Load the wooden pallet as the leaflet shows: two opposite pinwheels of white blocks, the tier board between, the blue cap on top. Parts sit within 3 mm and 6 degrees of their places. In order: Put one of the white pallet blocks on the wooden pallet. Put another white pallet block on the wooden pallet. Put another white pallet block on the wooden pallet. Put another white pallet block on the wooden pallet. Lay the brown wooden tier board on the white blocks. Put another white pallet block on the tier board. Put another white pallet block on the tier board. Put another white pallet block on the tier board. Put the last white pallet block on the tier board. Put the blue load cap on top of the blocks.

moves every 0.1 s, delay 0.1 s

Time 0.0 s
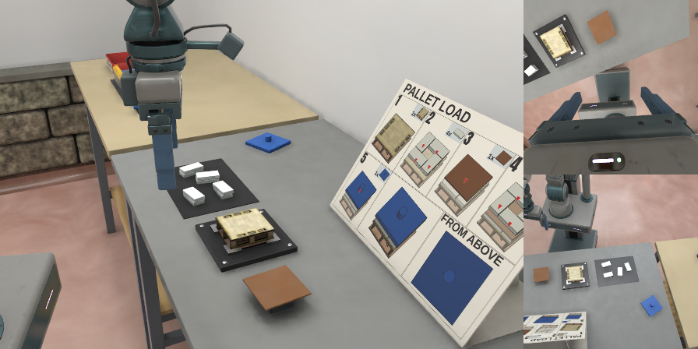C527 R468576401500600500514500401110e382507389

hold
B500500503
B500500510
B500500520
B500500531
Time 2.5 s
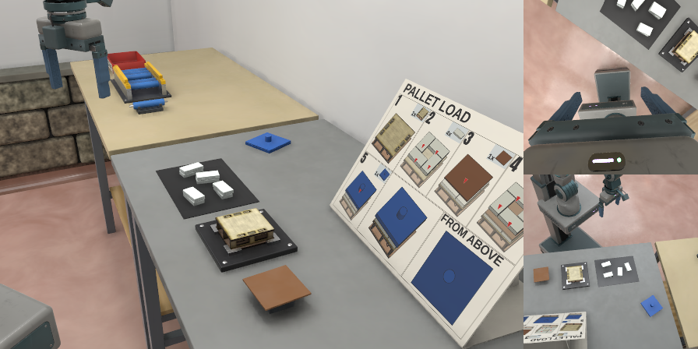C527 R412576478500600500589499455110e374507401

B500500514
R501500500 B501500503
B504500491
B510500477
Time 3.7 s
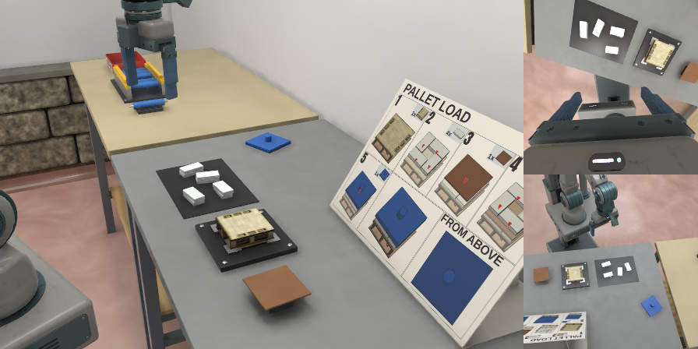C527 R450576478500600500572499431110e388507415

B536497425
B533498429
B530498435
B527498443
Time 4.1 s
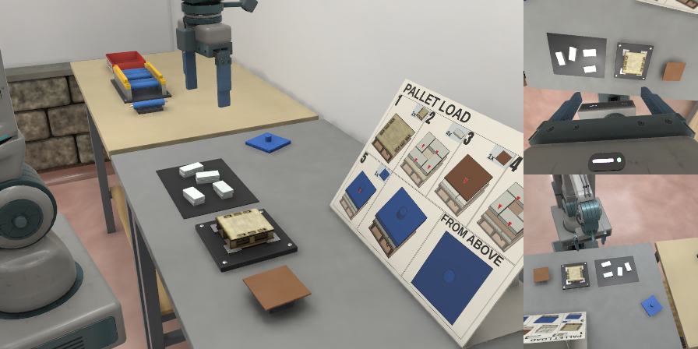C527 R473576471500600500557500418110e401507422

B522499452
B517499464
B511499476
R499499501 B506499487
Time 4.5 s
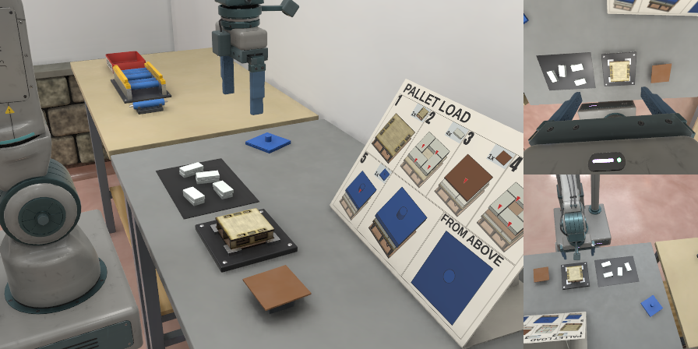C527 R489576463500600500543500410110e411507425

hold
hold
hold
hold
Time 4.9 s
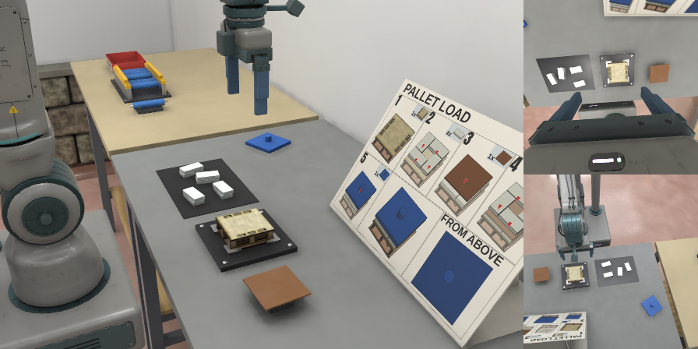C527 R491576462500600500542500409110e412507425

R495503509500499500460 B500500500
R490507519500499500460
R483512532500498500460
R479516541500497500474
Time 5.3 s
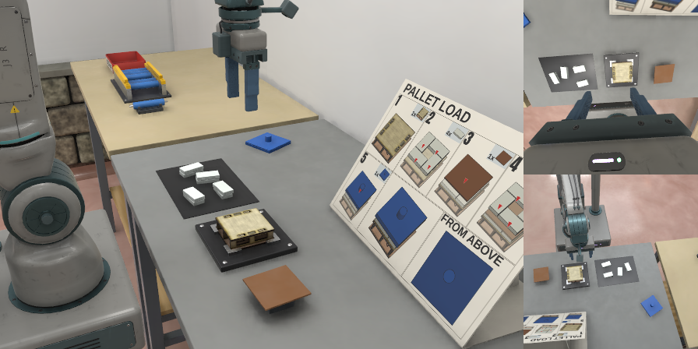C527 R488578468500600499543499410070e412507426

R476520545500496500500
R476523546500497500500
R476524545501497500500
R476526544501497501500
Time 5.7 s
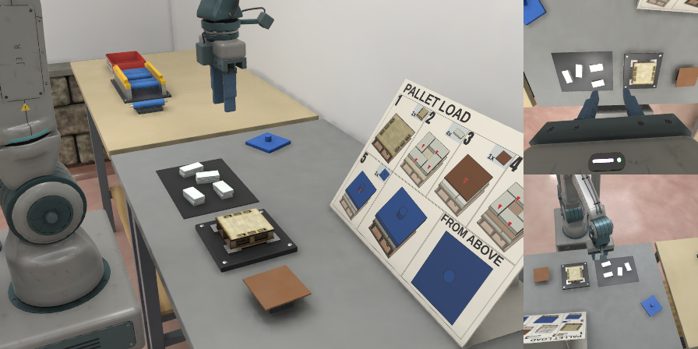C527 R478586487501600499548499412044e415508429

R477528543500496501500
R478530543500496500500
R479533541501497500500
R479535538501497500500
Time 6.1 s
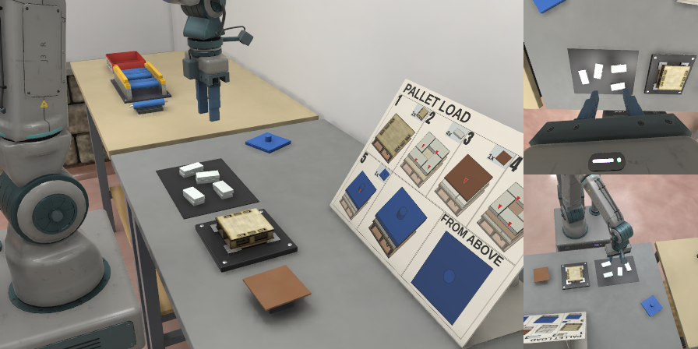C527 R468599505500600499553499415044e422509437

R481539535501496500500
R483542532501496500500
R486543526500497500500
R490541519500497500500
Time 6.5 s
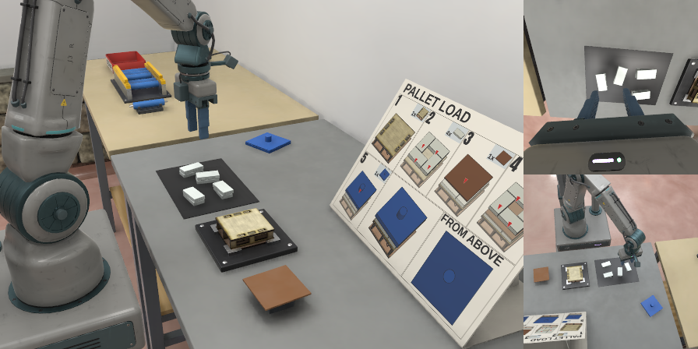C527 R460616520500600499557499418044e430512449

R494532512
R497522505501499500500
R499511501
hold
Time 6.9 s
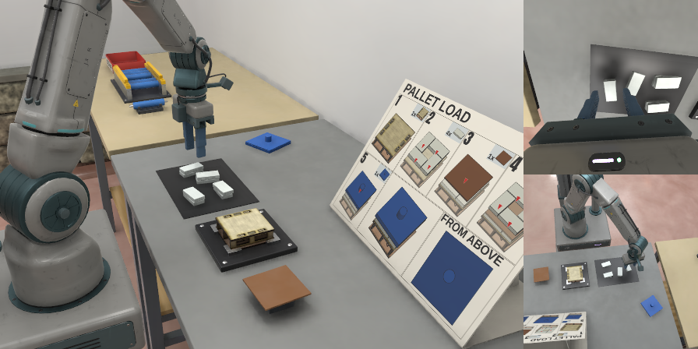C527 R458627524500600499559499419044e436516458

R500500500
hold
R501501500
R501507501
R501515501500499500500
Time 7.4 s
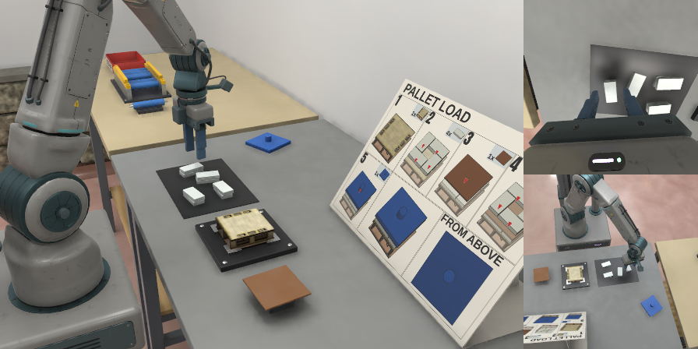C527 R458629524500600500559500419044e436517459

R500519501
R500517500
R500512500
R500507500
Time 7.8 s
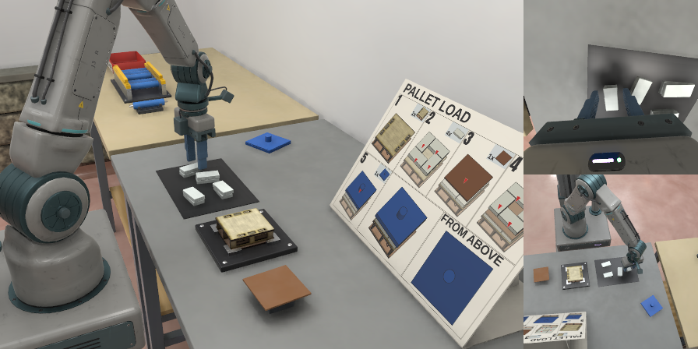C527 R458636524500600500560500420044e439519462

R500503500
hold
hold
hold
R500499500500500500475
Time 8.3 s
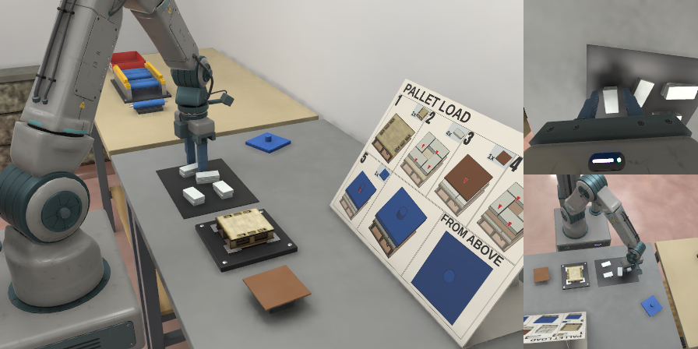C527 R458637525500600500560500420044e439520463

hold
hold
hold
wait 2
R501491497500498500490
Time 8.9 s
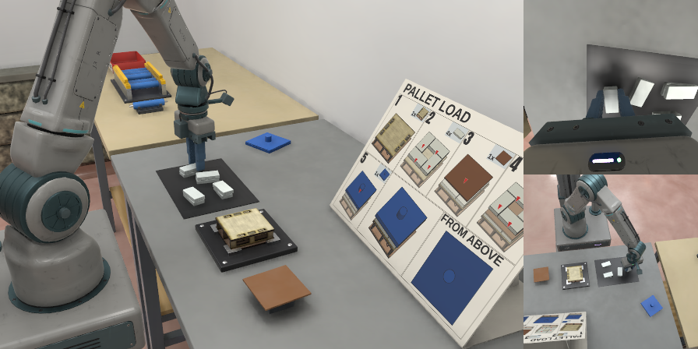C527 R458637525500600500560500420025e439520463

R503481493500494500500
R508476485500489500500
R513478476500484500500
R516482470500482500500
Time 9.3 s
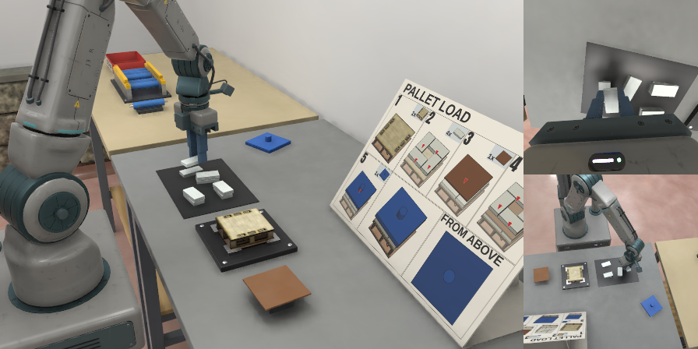C527 R461630520500600500569500427025e437517458

R517486467500481500500
R518489467500481500500
R518491467500482500500
R518493466500482500500
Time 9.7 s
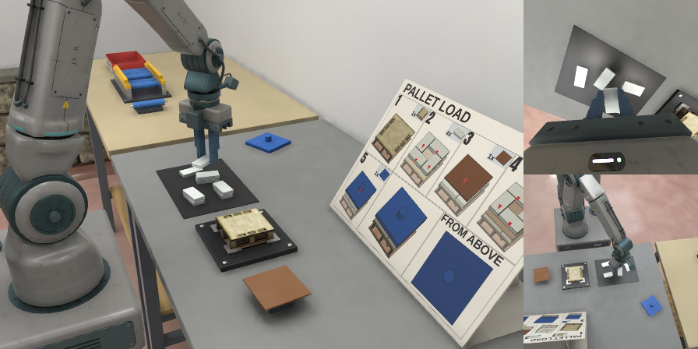C527 R468624506500600500586500449025e434513447

R518494466500481500500
R519495466499481499500
R519496466499481499500
R518497466500482500500
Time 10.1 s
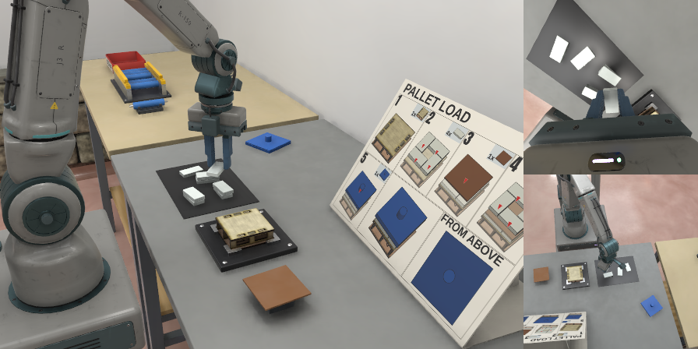C527 R475622494500600500596500471025e431510439

R518498465500482500500
R518499465500481500500
R519500465500481499500
R519501466500481499500
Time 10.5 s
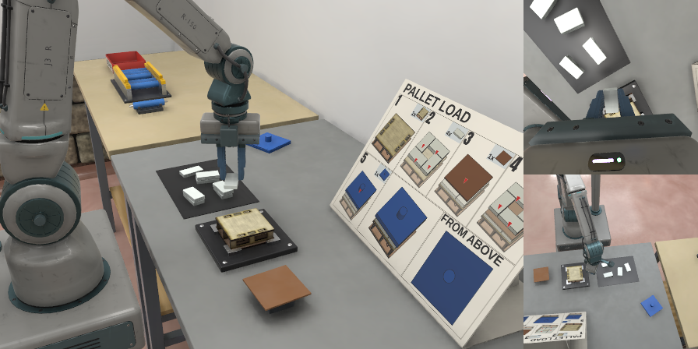C527 R483621477500600501600500501025e429509435

R518502465499481500500
R518504466499482500500
R518506467500482499500
R514509473500484499500
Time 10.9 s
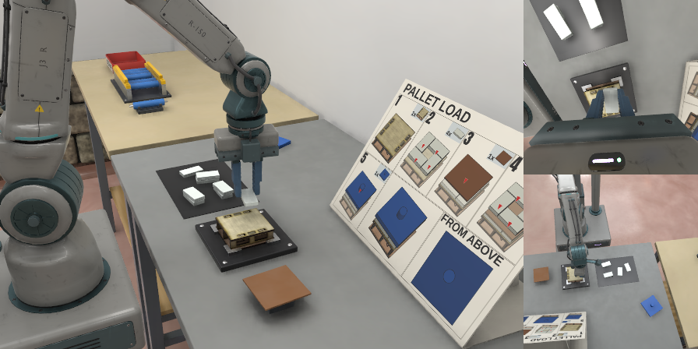C527 R491622463500600500596500528025e430509432

R510510480500488500500
R506507489500493500500
R502503496
R500501500
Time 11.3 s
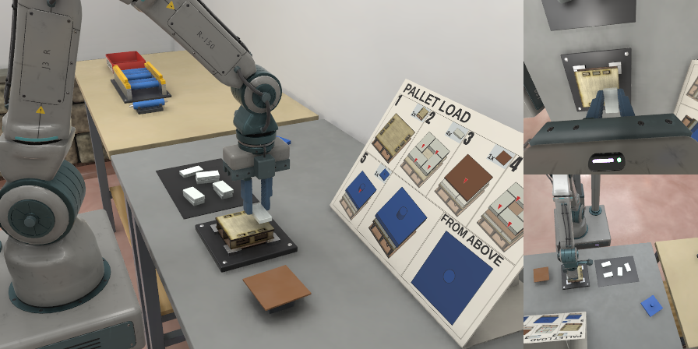C527 R495626456500600501591500542025e434510430

hold
hold
hold
R500501501
R501502502
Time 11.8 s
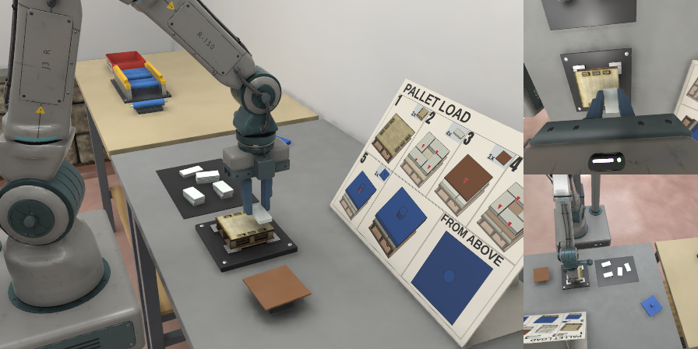C527 R495626456500600501591499542025e434510430

R501503502
R500504501
R500506500
R500507500
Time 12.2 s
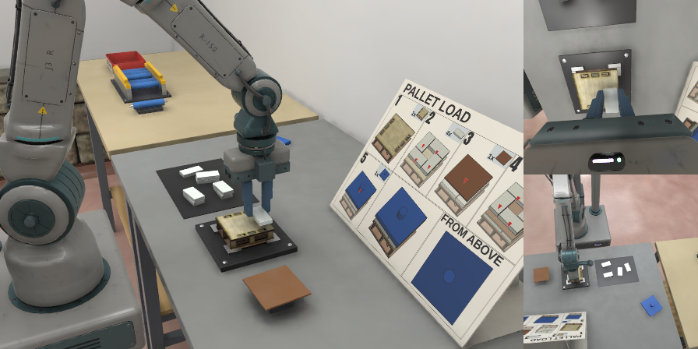C527 R495628457500600501591500542025e435511431

R500507500
R500505500
R500503499
R500502499
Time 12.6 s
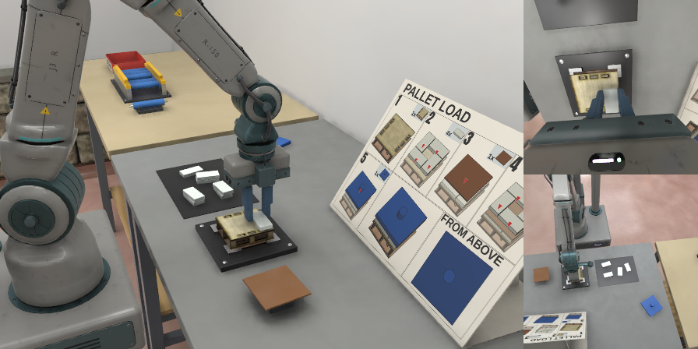C527 R496630457500600501591500542025e437511431

hold
hold
R500501500500500500519
hold
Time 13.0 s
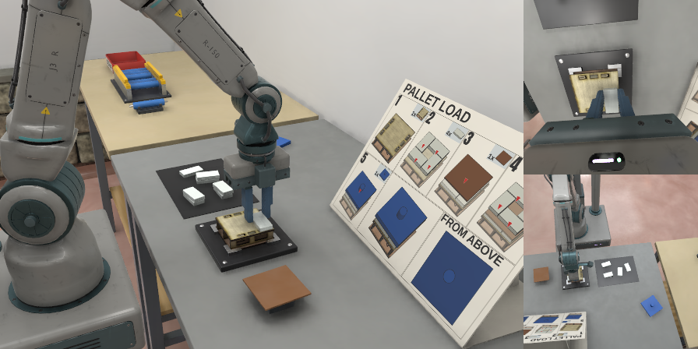C527 R496630456500600500591500542025e438511431

hold
hold
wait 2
R498491502
R494482506500499500500
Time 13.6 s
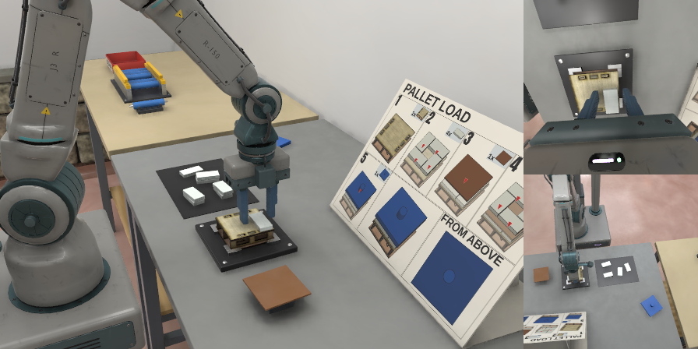C527 R496631456500600500591500542044e438511431

R482481518500497500500
R471485529500495500500
R463491535500493500500
R461496537500493500500
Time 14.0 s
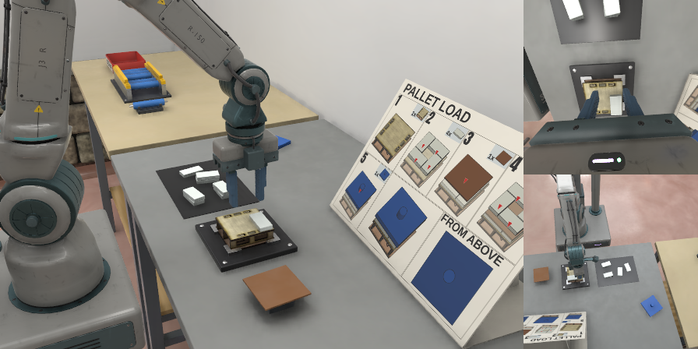C527 R488624463501600500589499546044e429509431

R461501537500493501500
R463505537500494501500
R465511533500494500500
R470515528501495500500
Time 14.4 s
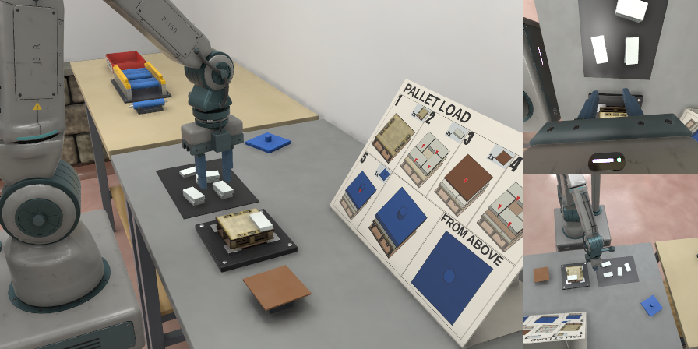C527 R472624479501600500584500555044e423508433

R479516520501496501500
R488515511500497501500
R495509504
R499503501
